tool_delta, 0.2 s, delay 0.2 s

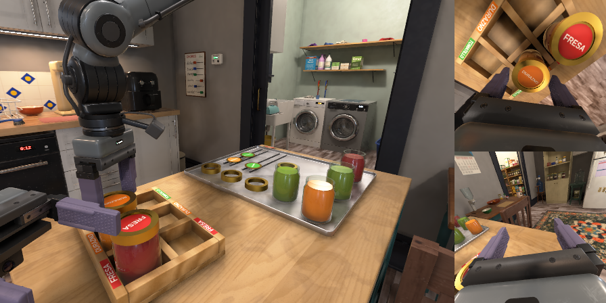R -143 158 180, 98 10 -18, -18 0 -98, 94. L -208 213 389, -1 100 1, -19 1 -98, 82. Base. Camera 330, 0 30 95, 100 -1 0

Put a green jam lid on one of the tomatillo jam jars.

R500500501 L512475468500500504494
